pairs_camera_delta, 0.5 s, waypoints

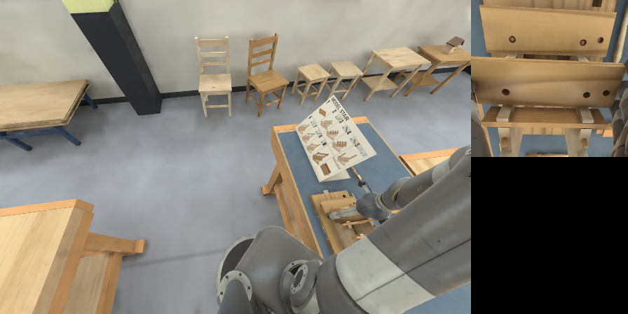R 527 251 725, 2 50 87, 99 -13 6, 152, tips 0 -101 171, 30 94 176, 0 94 176, -30 94 176. Base. Camera 867, 0 -54 -84

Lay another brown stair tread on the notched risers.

position x=+0 y=+3 z=+4 thumb thumb_x=+0 thumb_y=+16 thumb_z=+7 index index_x=+0 index_y=-9 index_z=+3 middle middle_x=+0 middle_y=-9 middle_z=+3 ring ring_x=+0 ring_y=-8 ring_z=+3 | base forward=+0 left=+0 turn_left=+0.0
